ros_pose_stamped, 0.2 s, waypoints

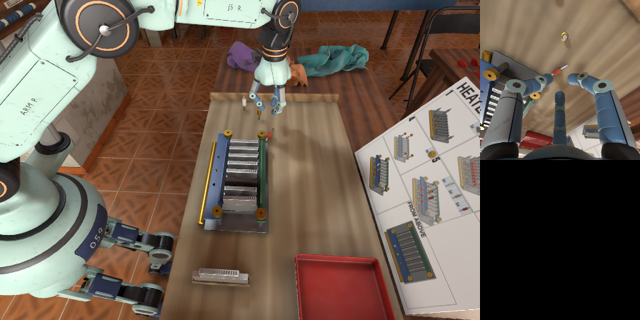R 531 323 122, 0 -2 -100, 100 4 -1, 29, tips 0 -22 147, 19 11 147, -20 11 147. Base. Camera 488 -250 566, -6 63 -77, 100 5 -3
pose: {position: {x: 0.5310, y: 0.3229, z: 0.1217}, orientation: {x: 0.694, y: 0.720, z: -0.010, w: 0.006}}
gripper: {position: 0.0287}
thumb: {thumb_x: 0.0000, thumb_y: -0.0220, thumb_z: 0.1469}
index: {index_x: 0.0194, index_y: 0.0113, index_z: 0.1466}
middle: {middle_x: -0.0197, middle_y: 0.0111, middle_z: 0.1465}
base: {forward: 0.0000, left: 0.0000, turn_left: 0.000}

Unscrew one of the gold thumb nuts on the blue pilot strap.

pose: {position: {x: 0.4818, y: 0.2922, z: 0.1247}, orientation: {x: 0.656, y: 0.755, z: -0.006, w: 0.004}}
thumb: {thumb_x: 0.0000, thumb_y: -0.0221, thumb_z: 0.1470}
index: {index_x: 0.0195, index_y: 0.0115, index_z: 0.1465}
middle: {middle_x: -0.0197, middle_y: 0.0113, middle_z: 0.1465}
base: {forward: -0.0001, left: 0.0001, turn_left: 0.000}
